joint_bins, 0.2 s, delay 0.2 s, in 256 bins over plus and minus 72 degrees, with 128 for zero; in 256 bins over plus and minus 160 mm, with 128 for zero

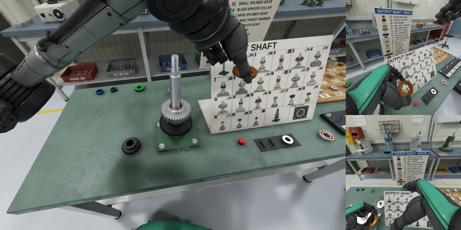R joints 124 69 -61 93 -71 86 -132, 502 -259 460, 0 61 -79, 100 0 0, 96, tips 15 -12 123, 21 106 124, 4 106 125, -13 107 122, -28 104 102. L joints 98 26 -61 120 60 -81 99, 457 -105 287, -3 -61 -79, -100 4 0, 28, tips 15 -17 124, 15 -74 125, 6 -45 62, -10 -43 56, -22 -42 50. Torso joints 155. Base. Camera 192 9 431, 66 9 -75, 11 -99 -3

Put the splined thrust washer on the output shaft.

128 128 128 128 128 128 128 255 128 128 128 128 128 128 128 128 128 128 128 128 128 128 128 125 139 137 126 140 129 114 32 128 128 128 128 128 128 128 128 128 128 128 128 128 128 128 128 128 128 128
